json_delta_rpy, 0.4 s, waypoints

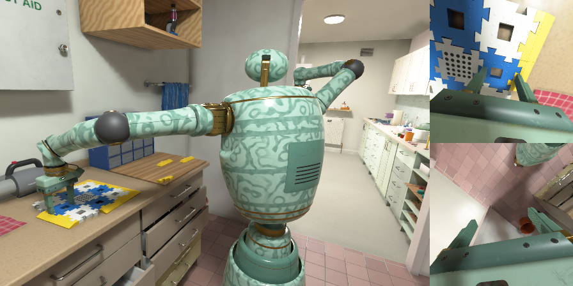R 325 -470 326, 0 0 -100, 0 100 0, 110. L 303 711 23, 1 0 -100, -61 79 -1, 61. Base. Camera -579 627 445, 83 -50 -24, -51 -86 4

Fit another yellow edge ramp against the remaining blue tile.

{"right": {"position": {"x": 1.0, "y": 3.3, "z": 1.8}, "rotation": {"roll": -0.2, "pitch": 0.0, "yaw": 0.0}}, "left": {"position": {"x": 8.6, "y": -16.6, "z": 19.3}, "rotation": {"roll": 0.2, "pitch": -0.2, "yaw": -1.2}, "grip": 0.47}, "base": {"forward": 0.1, "left": 0.1, "turn_left": 0.0}}
